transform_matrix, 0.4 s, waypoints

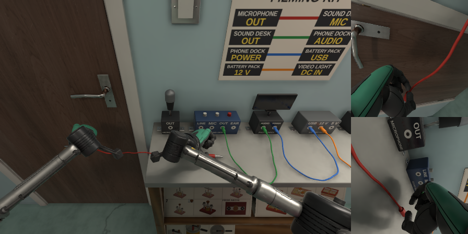R 511 -119 25, 0 -63 -78, 99 -9 7, 6, tips 17 31 106, 18 62 108, 7 43 74, -10 40 66, -21 39 59. L 534 348 26, 4 63 -77, -100 -1 -7, 0, tips 17 -36 106, 19 -53 108, 6 -44 67, -10 -42 59, -22 -41 53. Base. Head 0 34. Camera 127 0 497, 78 0 -63, 0 -100 0
right matrix: 0.113 0.994 0.003 0.511 0.771 -0.086 -0.631 -0.119 -0.626 0.073 -0.776 0.025; gripper: 0.006; thumb: 0.017 0.031 0.106; index: 0.018 0.062 0.108; middle: 0.007 0.043 0.074; ring: -0.010 0.040 0.066; little: -0.021 0.039 0.059
left matrix: 0.053 -0.998 0.042 0.534 -0.774 -0.014 0.633 0.348 -0.631 -0.066 -0.773 0.026; gripper: 0.000; thumb: 0.017 -0.036 0.106; index: 0.019 -0.053 0.108; middle: 0.006 -0.044 0.067; ring: -0.010 -0.042 0.059; little: -0.022 -0.041 0.053
base: 0.000 0.000 0.000
head: 0.001 0.593

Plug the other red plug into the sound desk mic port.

right matrix: 0.112 0.994 0.005 0.510 0.772 -0.083 -0.630 -0.117 -0.626 0.075 -0.776 0.000; thumb: 0.017 0.032 0.106; index: 0.018 0.061 0.108; ring: -0.010 0.040 0.065; little: -0.021 0.039 0.060
left thumb: 0.017 -0.040 0.105; index: 0.020 -0.050 0.107; middle: 0.006 -0.044 0.066; little: -0.021 -0.041 0.054
head: 0.001 0.591
